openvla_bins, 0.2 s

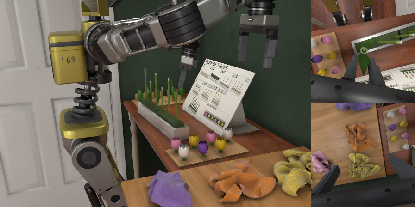R 271 -120 840, -4 96 28, -29 -28 91, 110. L 104 -81 1247, -21 92 32, 11 -30 95, 23. Base. Camera 546, -4 -95 -31

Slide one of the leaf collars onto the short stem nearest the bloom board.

128 128 128 128 128 128 255 128 132 129 128 128 128 0 128 128 128
